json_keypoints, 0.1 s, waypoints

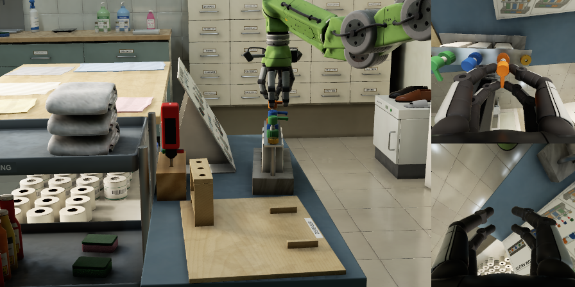R 433 -436 170, 0 0 -100, 63 78 0, 30, tips 19 -23 146, 18 23 147, -18 23 147, -18 -23 147. L 428 -199 194, -2 0 -100, 3 -100 0, 16, tips 18 15 146, 18 -17 146, -18 -10 146, -18 7 146. Base. Camera 433 1471 519, 9 -96 -26, -100 -9 -1
{"right": {"points": [433.2, -436.5, 289.6, 417.2, -455.9, 169.7, 448.5, -417.1, 169.6], "thumb": [18.8, -23.0, 146.4], "index": [18.4, 22.8, 147.0], "middle": [-18.4, 23.1, 146.7], "ring": [-18.4, -23.0, 146.9]}, "left": {"points": [429.8, -198.6, 314.3, 428.1, -216.9, 194.3, 427.1, -180.6, 194.3], "thumb": [18.4, 15.3, 145.8], "index": [18.4, -17.1, 146.2], "middle": [-18.4, -10.3, 145.6], "ring": [-18.4, 7.3, 145.9]}, "base": [0.0, 0.0, 0.000]}

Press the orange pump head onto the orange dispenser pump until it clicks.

{"right": {"points": [433.7, -436.9, 289.2, 417.8, -456.2, 169.2, 448.9, -417.8, 169.1], "thumb": [18.8, -23.1, 146.4], "index": [18.4, 22.9, 146.9], "middle": [-18.4, 23.3, 146.6], "ring": [-18.4, -23.1, 146.9]}, "left": {"points": [430.3, -198.3, 307.7, 427.7, -209.2, 187.8, 427.2, -187.5, 187.8], "thumb": [18.3, -7.0, 134.4], "index": [18.4, 16.9, 127.7], "middle": [-18.4, 20.5, 126.6], "ring": [-18.4, -24.4, 125.7]}, "base": [-0.1, 0.1, 0.000]}
